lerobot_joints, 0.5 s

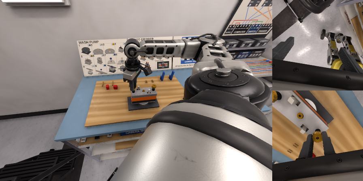R joints 72 82 -74 123 -93 90 -154, 341 -342 161, 0 0 -100, -26 97 0, 22. L joints 15 119 12 115 128 -101 28, 288 365 388, 0 0 -100, 0 -100 0, 110. Torso joints 448. Base. Head -51 45. Camera 92 -63 504, 45 -55 -70, -77 -63 0
{"right_j1.pos": 72.4, "right_j2.pos": 82.1, "right_j3.pos": -73.9, "right_j4.pos": 123.0, "right_j5.pos": -92.8, "right_j6.pos": 90.2, "right_j7.pos": -154.3, "right_grip.pos": 20, "left_j1.pos": 14.6, "left_j2.pos": 119.1, "left_j3.pos": 11.8, "left_j4.pos": 114.5, "left_j5.pos": 127.8, "left_j6.pos": -100.7, "left_j7.pos": 27.5, "left_grip.pos": 100, "t1.pos": 448.4, "forward.pos": 0.0, "left.pos": 0.0, "turn_left.pos": 0.0, "pan.pos": -50.7, "tilt.pos": 44.7}

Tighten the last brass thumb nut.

{"right_j1.pos": 69.9, "right_j2.pos": 81.8, "right_j3.pos": -71.2, "right_j4.pos": 123.1, "right_j5.pos": -93.0, "right_j6.pos": 90.7, "right_j7.pos": -88.2, "right_grip.pos": 11, "left_j1.pos": 14.6, "left_j2.pos": 119.1, "left_j3.pos": 11.7, "left_j4.pos": 114.5, "left_j5.pos": 127.8, "left_j6.pos": -100.7, "left_j7.pos": 27.5, "left_grip.pos": 100, "t1.pos": 448.4, "forward.pos": 0.0, "left.pos": 0.0, "turn_left.pos": 0.0, "pan.pos": -50.7, "tilt.pos": 44.7}
